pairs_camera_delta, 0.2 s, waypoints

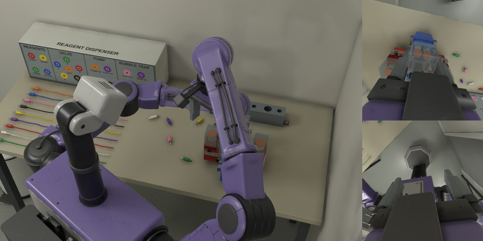R 72 9 1167, 2 69 72, 74 48 -48, 94. L 168 99 1613, 2 69 73, -96 -18 20, 57. Base. Camera 1414, -2 -69 -72

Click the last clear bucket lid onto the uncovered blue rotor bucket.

R: position x=+0 y=+0 z=+0 | L: position x=+0 y=+5 z=+5 rotation rx=+0.0 ry=-0.1 rz=+0.0 grip=-10 | base forward=+0 left=+0 turn_left=+0.0
